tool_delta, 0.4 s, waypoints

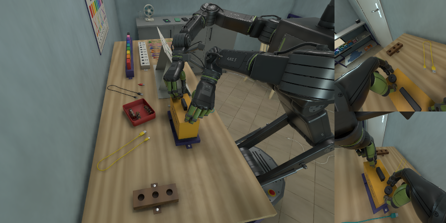R 56 426 592, 25 95 -21, -62 -1 -78, 33, tips 15 23 124, 24 71 125, 6 71 126, -10 41 66, -22 39 60. L 83 427 457, -29 96 5, 16 -1 99, 33, tips 15 -23 124, 24 -70 126, 6 -71 125, -10 -40 66, -22 -39 60. Base. Camera 566, 0 67 74, 100 0 0

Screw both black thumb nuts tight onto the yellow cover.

R501500501500500500490t500504501i500495500m500494500l500499500 L500500500500500501490t500495500i500506500m500505500r500500500l500500500 B500500500
